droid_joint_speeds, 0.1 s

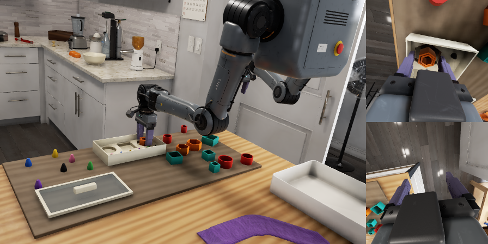R joints 22 3 20 89 -22 -99 1, 567 -378 184, 20 -5 -98, 0 -100 5, 94. L joints 8 0 4 86 -5 -94 -90, 477 269 48, 0 0 -100, -100 2 0, 62. Torso joints 621. Base. Camera -602 975 608, 72 -61 -34, -61 -78 11

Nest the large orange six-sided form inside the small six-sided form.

[0.00, 0.00, 0.00, 0.00, 0.00, 0.00, 0.00, 0.00, 0.00, -0.01, 0.01, 0.12, -0.01, -0.12, 0.00, 0.34, 0.000, 0.000, 0.000, 0.00]
